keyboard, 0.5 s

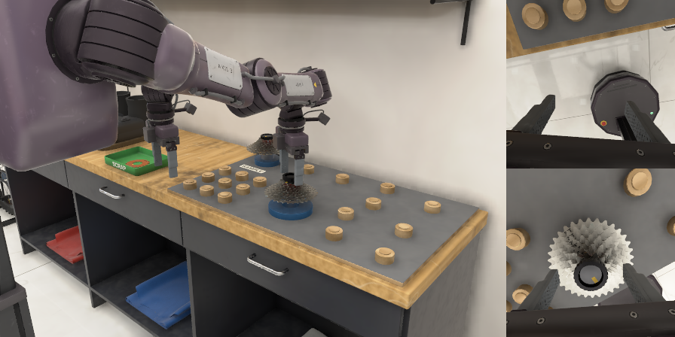R 92 459 1156, 0 100 0, 32 0 -95, 85. L -239 436 1167, 0 100 0, 53 0 -85, 93. Base. Camera 1355, -1 36 93, 100 2 0

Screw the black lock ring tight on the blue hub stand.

R> x40
